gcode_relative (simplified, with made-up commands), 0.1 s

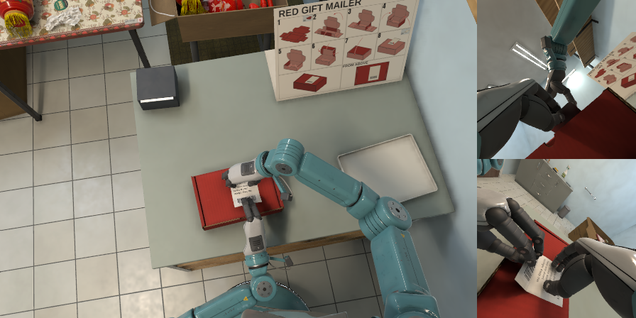R 497 -7 885, 1 0 -100, 19 98 1, 31, tips 16 24 124, 21 70 125, 4 70 125. L 438 -14 892, 90 5 -42, -42 -2 -91, 0, tips 14 -41 123, 18 -51 124, 4 -52 124. Base. Camera 235 53 1952, 30 -6 -95, -18 -98 0

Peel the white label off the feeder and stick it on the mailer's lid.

T2 M100 (index) 0.5 -1.6 1.1
T2 M100 (middle) 0.3 1.7 -1.2
